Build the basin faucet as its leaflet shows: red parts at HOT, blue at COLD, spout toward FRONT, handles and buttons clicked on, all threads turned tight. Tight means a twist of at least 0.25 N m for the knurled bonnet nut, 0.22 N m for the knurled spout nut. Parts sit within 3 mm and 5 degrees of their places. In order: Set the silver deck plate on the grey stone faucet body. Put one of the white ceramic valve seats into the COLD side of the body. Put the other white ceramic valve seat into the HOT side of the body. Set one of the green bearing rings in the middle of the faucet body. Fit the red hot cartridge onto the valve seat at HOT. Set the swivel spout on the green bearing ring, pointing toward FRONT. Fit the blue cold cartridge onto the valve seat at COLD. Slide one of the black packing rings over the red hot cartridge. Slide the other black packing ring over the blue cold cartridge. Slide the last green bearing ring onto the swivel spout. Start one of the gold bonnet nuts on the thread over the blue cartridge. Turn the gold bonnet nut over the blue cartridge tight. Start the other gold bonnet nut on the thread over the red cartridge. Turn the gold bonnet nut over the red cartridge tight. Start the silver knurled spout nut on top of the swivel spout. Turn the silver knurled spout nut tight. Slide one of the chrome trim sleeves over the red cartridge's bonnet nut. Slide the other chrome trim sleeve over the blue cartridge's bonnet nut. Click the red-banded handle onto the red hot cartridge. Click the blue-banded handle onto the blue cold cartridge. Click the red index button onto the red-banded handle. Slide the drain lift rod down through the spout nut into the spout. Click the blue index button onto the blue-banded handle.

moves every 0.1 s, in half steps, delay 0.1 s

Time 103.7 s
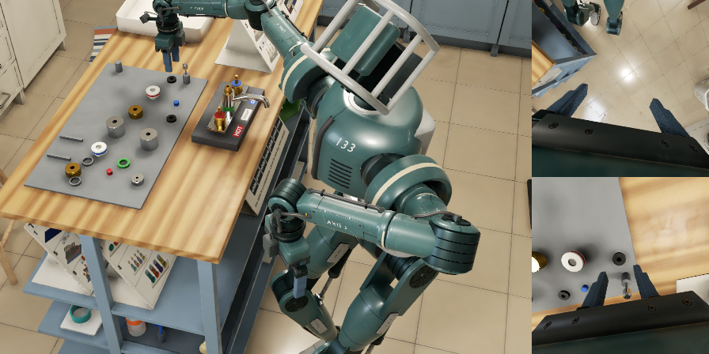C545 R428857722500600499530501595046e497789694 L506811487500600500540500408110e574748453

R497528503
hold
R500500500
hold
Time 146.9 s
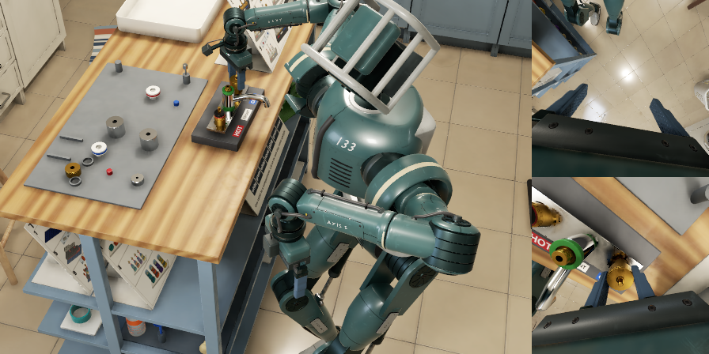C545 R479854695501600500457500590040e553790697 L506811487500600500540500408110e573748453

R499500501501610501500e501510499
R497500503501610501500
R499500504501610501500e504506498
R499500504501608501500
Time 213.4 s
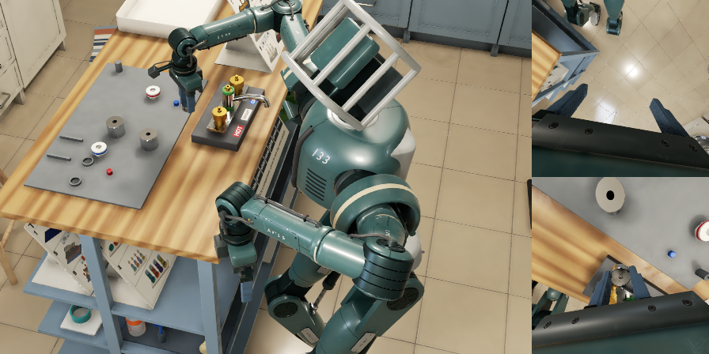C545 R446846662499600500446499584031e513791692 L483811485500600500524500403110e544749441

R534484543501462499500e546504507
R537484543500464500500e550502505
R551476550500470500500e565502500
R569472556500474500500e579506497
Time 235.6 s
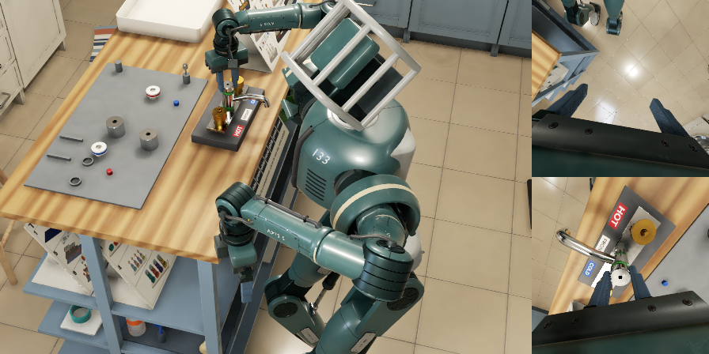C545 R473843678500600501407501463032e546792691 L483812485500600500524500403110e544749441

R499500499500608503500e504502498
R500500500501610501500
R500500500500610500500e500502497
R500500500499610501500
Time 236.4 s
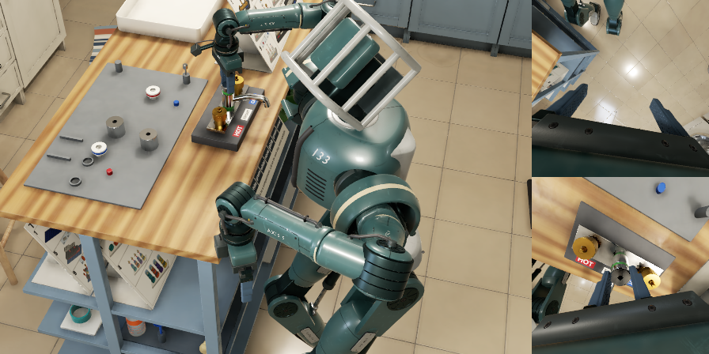C545 R473843678500600500469500595032e546792691 L483811485500600500524500403110e544749441

R500500500500610500500e499502501
R500500500500610500500
R500500500499608501500e499500501
R499500499499610501500
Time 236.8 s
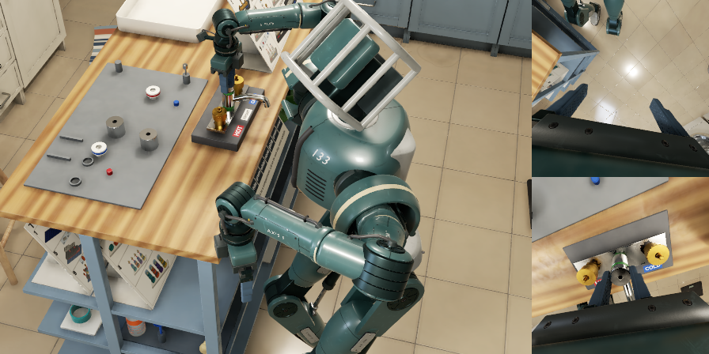C545 R473843678500600501549499587032e546792691 L483811485500600500524500403110e544749441

R499500499499610501500e500502503
R499500499500610500500
R500500500500610500500e499502501
R500502500499608501500
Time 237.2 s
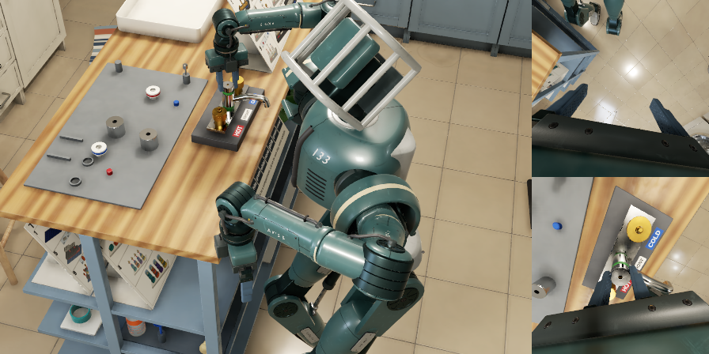C545 R473843678500600501597500524032e546792691 L483811485500600500524500403110e544749441

R500500500499610501500e501502501
R499502499500610500500
R499502499500610500500e499500501
R500502500500602500500
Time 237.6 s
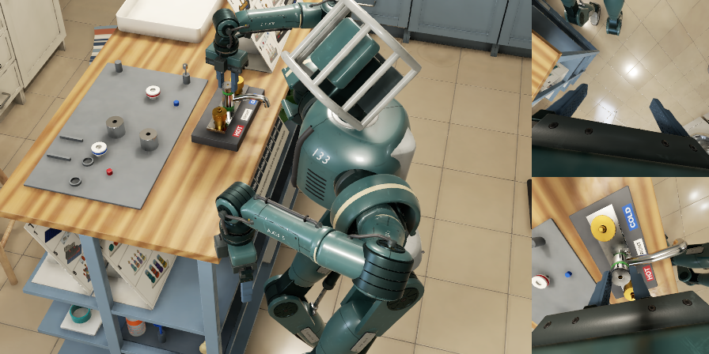C545 R473843678500600500584500446032e546792691 L483811485500600500524500403110e544749441

R500500500500564500500
R500500500500522500504
hold
R500500500500500500500
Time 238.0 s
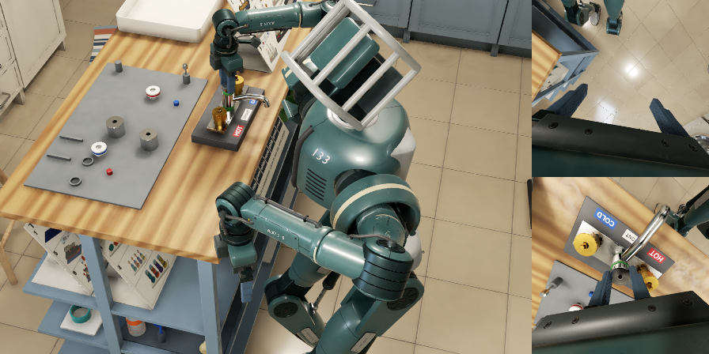C545 R473843678500600500549500413031e546791691 L483811485500600500524500403110e544749441

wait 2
R500500500500492500513
R500500500500476500500
R500500500500442500500e501506501
R500500500500408500500
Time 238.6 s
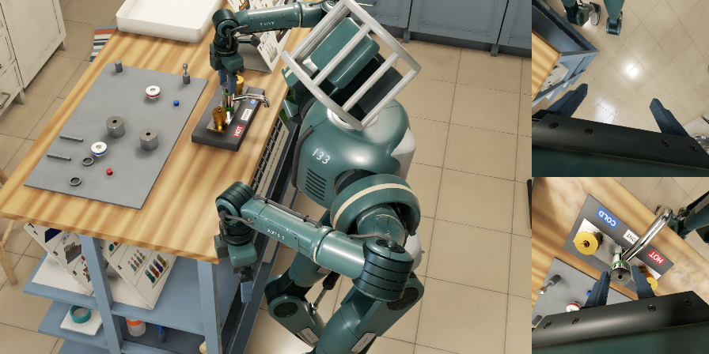C545 R473843678500600500556500417044e546791691 L483811485500600500524500403110e544749441

R500500500500394500500e501504501
R500500500500390500500
R500500500500390500500e501502501
R500500500503390500500
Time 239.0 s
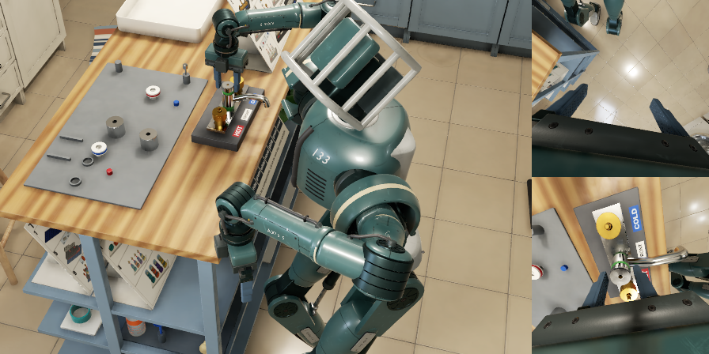C545 R473843678500600500597500476044e546792691 L483811485500600500524500403110e544749441

R500500500501390501500e500502500
R500500500500388500500
R500500500500390500500e501502501
R500500500501390499500
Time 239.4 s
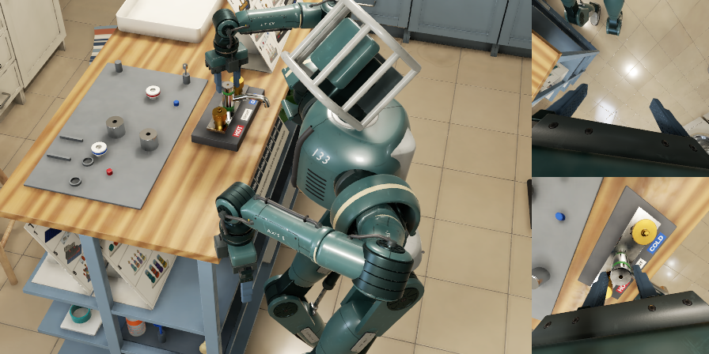C545 R473843678500600500583500555044e546792691 L483811485500600500524500403110e544749441

R500500500501390499500e499504501
R500500500500390500500
R500500500500390500500e501504501
R501500501500390500500
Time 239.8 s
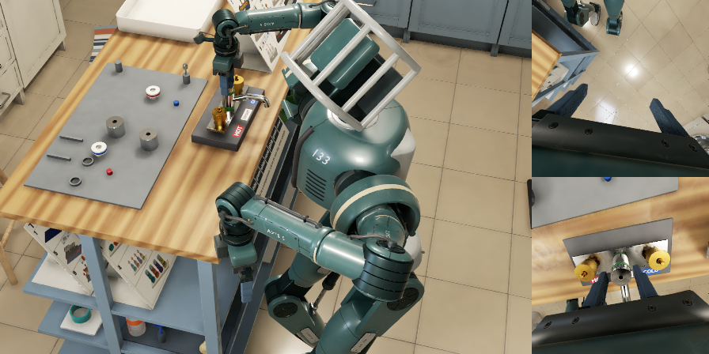C545 R473843678500600500516500599044e546792691 L483811485500600500524500403110e544749441

R500500500500388500500e499502501
R500500500500390500500
R500500500500390500500e499502501
R500500500501388499500
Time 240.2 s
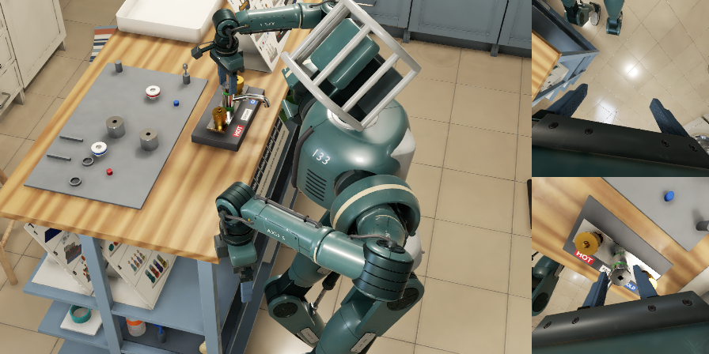C545 R473843678500600500439500579044e546792691 L483811485500600500524500403110e544749441

R500500500500388500500e499502501
R500500500500390500500
R500500500500390500500e501504501
R500500500501390499500
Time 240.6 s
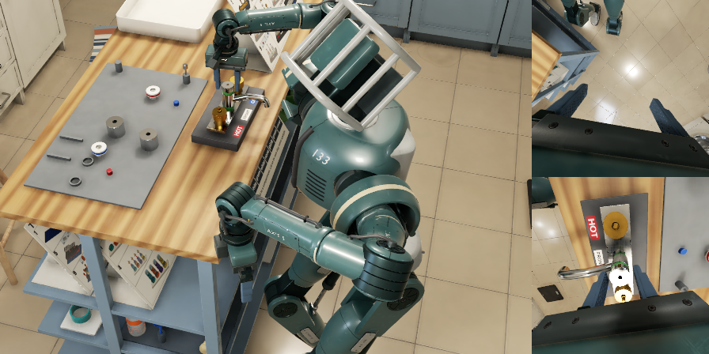C545 R473843678500600500400500508044e546792691 L483811485500600500524500403110e544749441

R500500500500390500500e500504500 Le499500499
R500500500500390500500
R500502500500390500500e501504499
R500500500501394499500
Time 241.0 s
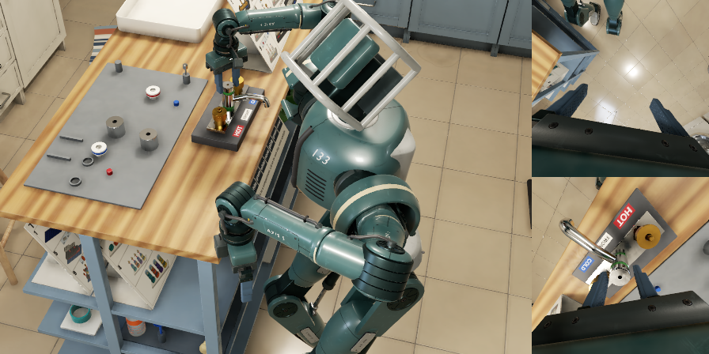C545 R473843678500600500426500432044e546793691 L483811485500600500524500403110e544749441

R500500500501412499500
R500500500500438500482e503502500
hold
R500500500500504500500
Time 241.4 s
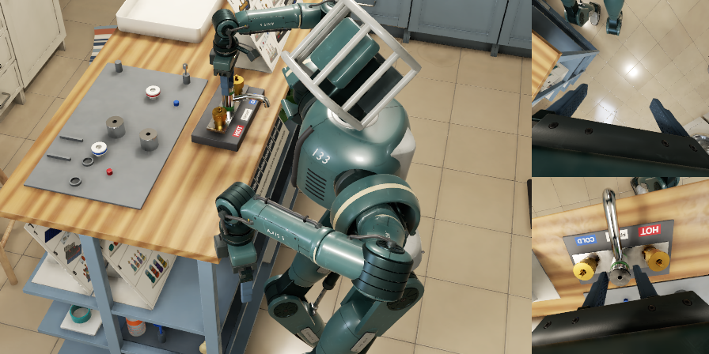C545 R473844678500600500482500402041e546793691 L483812485500600500524500403110e544749441

R500500500500550500500
R500500500500590500500e499498499
R500500500500608500494
R501500499500610500500e500500500
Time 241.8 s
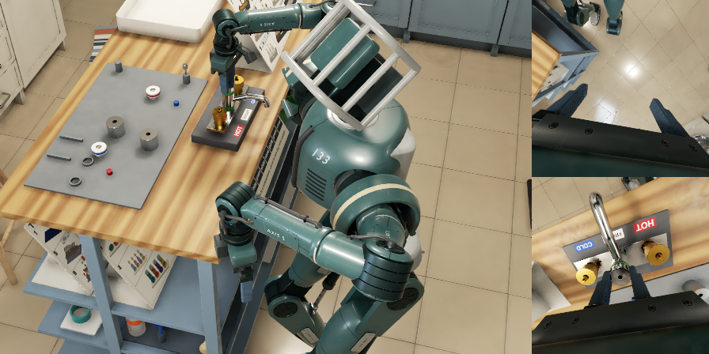C545 R473844678500600500452500412031e546793691 L483811485500600500524500403110e544749441

R501500499500610500500
R500500497500610500500e501506499
R500500497500610500500
R499500499499610501500e501504499
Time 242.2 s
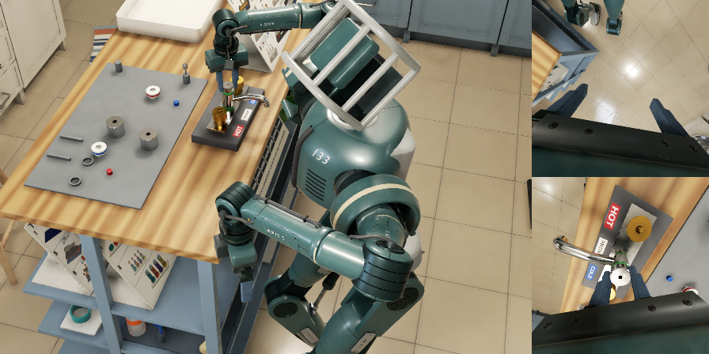C545 R473844678500600500403500475031e546793691 L483811485500600500524500403110e544749441

R499500499499610501500
R499500499499610501500
R499500499500610503500e500498500
R499500499500610503500
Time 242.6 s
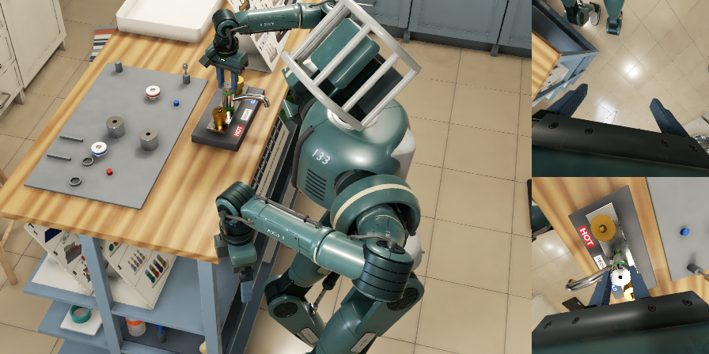C545 R473844678500600500416500554031e546792691 L483811485500600500524500403110e544749441

R499500499500610503500e500504500
R499500499500612503500
R499500499500612503500e500502500
R499500499501610501500
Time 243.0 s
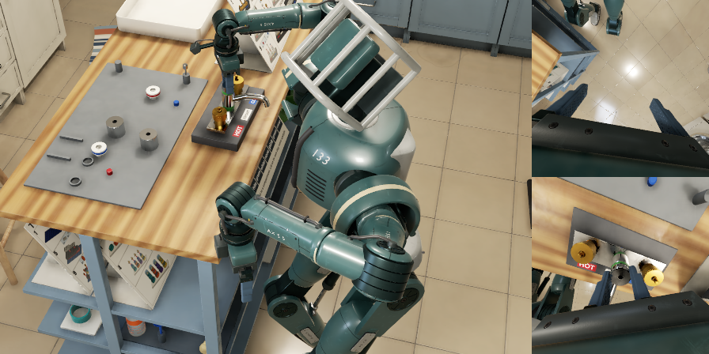C545 R473844678500600500483500599031e546792691 L483811485500600500524500403110e544750441

R499500499501610501500e499500501
R499500499501610501500
R499500499501612501500e499502501
R499500499501610501500
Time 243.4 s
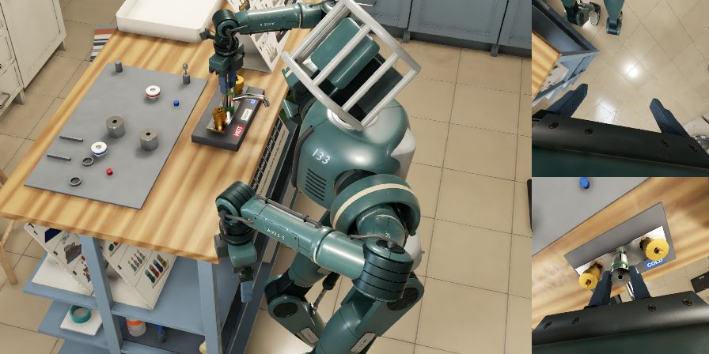C545 R473844678500600500560500580031e546792691 L483811485500600500524500403110e544749441

R499500499499610501500e499502501
R500500500499608501500
R500500500499592501500e503500500
R500500500500572500500
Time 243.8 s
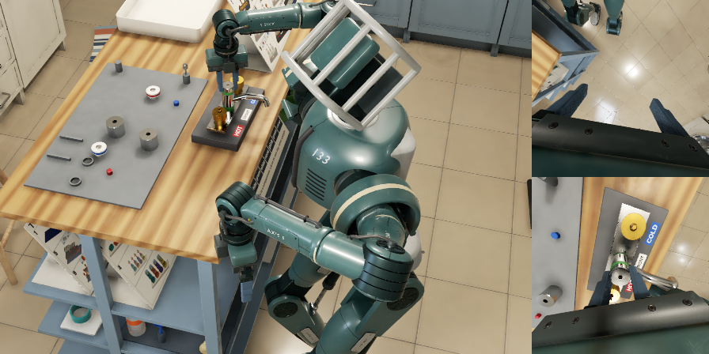C545 R473844678500600500599500511031e546792691 L483811485500600500524500403110e544749441

R500500500500554500500
R500500500500538500500e499504501
R500500500500526500500
R500500500499518501500
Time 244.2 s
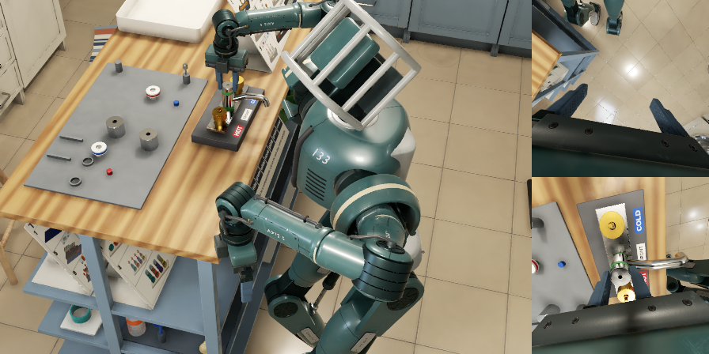C545 R473844677500600500596500472034e546792691 L483811485500600500524500403110e544749441

hold
hold
R500500500501504501510
hold
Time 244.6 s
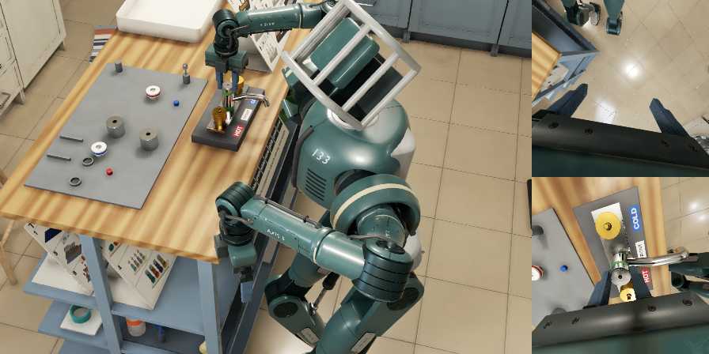C545 R473844677500600500594500466034e546792691 L483811485500600500524500403110e544749441

hold
hold
hold
hold
R500476500500496500500
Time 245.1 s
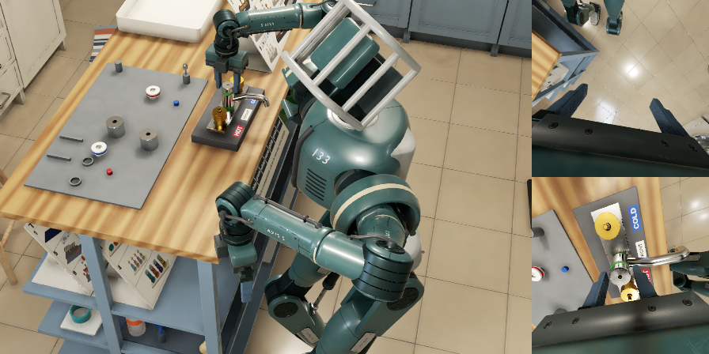C545 R473844677499600500593501464044e547792691 L483811485500600500524500403110e544749441

R491454497499492499523
R460456490499482499500
R426472486501474499500
R406496481501470499500e396500512
